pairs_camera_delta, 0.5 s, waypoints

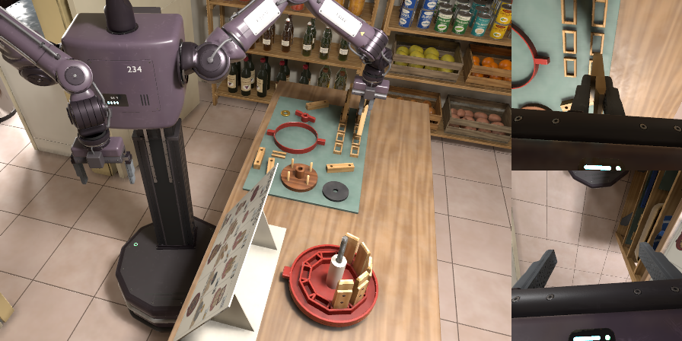R -377 20 1060, -2 72 70, 100 -1 4, 110. L 372 -202 1421, -2 71 70, 96 20 -18, 15. Base. Camera 1856, 2 -72 -70

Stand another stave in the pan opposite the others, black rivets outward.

R: position x=+0 y=+0 z=+0 rotation rx=-0.1 ry=+0.0 rz=+0.0 | L: position x=-58 y=+92 z=-164 rotation rx=-0.2 ry=-0.1 rz=+0.2 grip=-15 | base forward=+0 left=+0 turn_left=+0.0
